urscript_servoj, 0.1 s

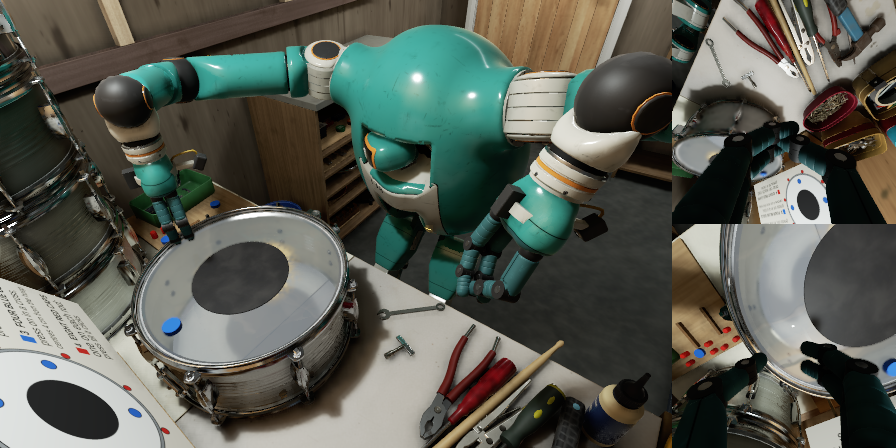R joints 102 65 -58 96 95 -101 -11, 532 -207 959, 0 1 -100, 41 91 1, 36, tips 0 -27 146, 12 26 147, -12 26 147. L joints 135 114 -91 131 -69 72 88, 410 290 1028, 31 -26 -91, 74 67 6, 0, tips 0 -1 139, 12 7 141, -12 0 145. Torso joints 403. Base. Camera 718 377 1378, -55 -54 -64, -65 75 -7
servoj([1.7838, 1.1371, -1.0051, 1.6695, 1.6562, -1.7707, -0.1989]) # right
rq_move(182) # right
set_thumb([0.000, -0.027, 0.146]) # right
set_index([0.012, 0.026, 0.147]) # right
set_middle([-0.012, 0.026, 0.147]) # right
servoj([2.3606, 1.9833, -1.5953, 2.2887, -1.2047, 1.2584, 1.5275]) # left
rq_move(255) # left
set_thumb([0.000, -0.001, 0.139]) # left
set_index([0.012, 0.007, 0.141]) # left
set_middle([-0.012, 0.000, 0.145]) # left
set_torso([0.403])
set_base([0.000, 0.000, 0.0000])

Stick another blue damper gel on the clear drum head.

servoj([1.6995, 1.3252, -0.9520, 1.8242, 1.7134, -1.7558, -0.1435]) # right
set_index([0.012, 0.025, 0.147]) # right
servoj([2.3608, 1.9826, -1.5950, 2.2886, -1.2056, 1.2589, 1.5288]) # left
set_thumb([0.000, 0.007, 0.142]) # left
set_index([0.012, -0.006, 0.147]) # left
set_middle([-0.012, -0.007, 0.148]) # left
set_base([0.000, 0.000, 0.0002])
